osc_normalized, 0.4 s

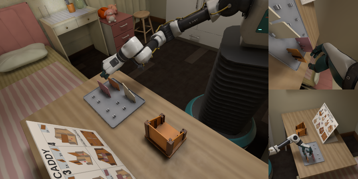R 458 -672 98, -22 -59 -77, 94 -35 1, 27, tips 15 26 124, 24 68 126, 6 67 125, -10 40 66, -22 39 59. Base. Camera 932 -211 601, -59 -39 -71, -45 89 -11

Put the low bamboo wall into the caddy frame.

[-0.011, -0.016, -0.060, -0.010, 0.019, 0.015, 0.44, 0.000, 0.000, 0.000, 0.000, 0.000, 0.000, 0.000, 0.000, 0.000, 0.000, 0.000, 0.000, 0.000, 0.000, 0.000, 0.000, 0.000, 0.000]
